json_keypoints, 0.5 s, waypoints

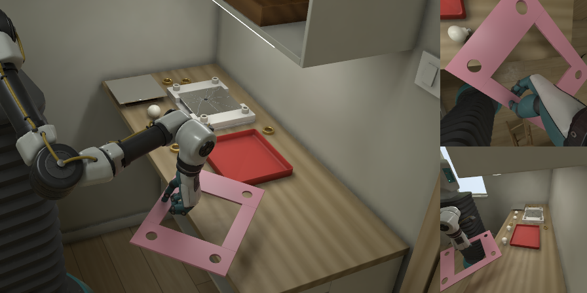R 315 -417 128, -45 61 -65, 38 -53 -76, 6, tips 15 45 122, 23 66 125, 6 66 125, -10 43 56, -22 42 51. Base. Camera -270 -1369 1033, 51 66 -55, 81 -58 6
{"arm": {"points": [369.0, -490.5, 206.0, 310.4, -410.5, 137.3, 320.2, -424.1, 117.9], "thumb": [14.8, 45.3, 122.0], "index": [23.3, 66.2, 124.9], "middle": [6.4, 65.8, 124.7], "ring": [-9.9, 43.0, 55.6], "little": [-21.8, 41.8, 51.1]}, "base": [0.0, 0.0, 0.000]}

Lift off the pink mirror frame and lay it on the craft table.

{"arm": {"points": [405.3, -510.1, 190.3, 320.1, -460.3, 121.3, 330.8, -467.3, 106.0], "thumb": [16.4, 55.5, 118.0], "index": [22.9, 57.2, 122.2], "middle": [5.6, 56.7, 120.8], "ring": [-10.0, 43.3, 55.4], "little": [-21.4, 41.8, 51.0]}, "base": [0.1, 0.0, 0.000]}
